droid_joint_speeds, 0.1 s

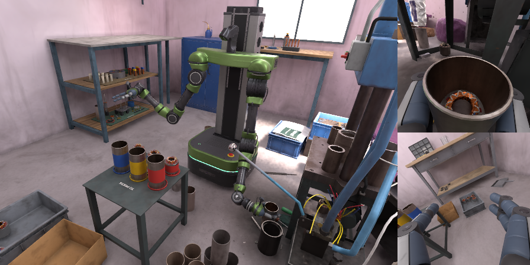R joints 68 22 110 101 -95 62, 480 -598 607, 99 -9 -14, -13 -94 -31, 95, tips 0 -57 146, 12 56 147, -12 56 147. L joints 17 8 44 -101 -68 -137, 341 544 120, -55 83 -11, 84 55 0, 30, tips 0 30 143, 12 -17 143, -12 -18 144. Torso joints 9. Base. Camera 1446 673 1119, -76 -48 -45, -55 83 4

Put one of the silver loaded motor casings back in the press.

[0.00, 0.00, 0.00, 0.00, 0.00, 0.00, 0.24, 0.000, 0.000, 0.000, 0.000, 0.000, 0.000, 0.000, 0.000, 0.000, 0.19, -0.22, 0.72, 0.21, -0.11, -0.54, 0.88, 0.000, 0.000, 0.000, 0.000, 0.018, -0.015, 0.000, 0.000, 0.000, 0.001, 0.000, 0.000, 0.00]
